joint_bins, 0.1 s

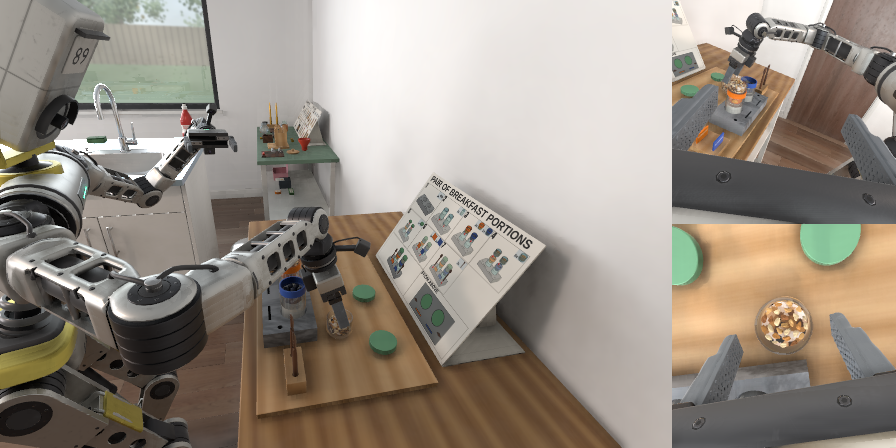R joints 89 62 -90 97 -104 78 52, 513 -342 82, 27 -8 -96, -26 -96 0, 78. L joints 41 41 -3 98 -50 89 -40, 409 183 312, -8 -99 -7, -99 7 8, 110. Torso joints 397. Base. Camera 226 -802 544, 47 77 -44, 86 -51 2

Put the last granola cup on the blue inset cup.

127 127 128 127 127 126 128 181 128 128 128 128 128 128 128 255 128 128 128 128
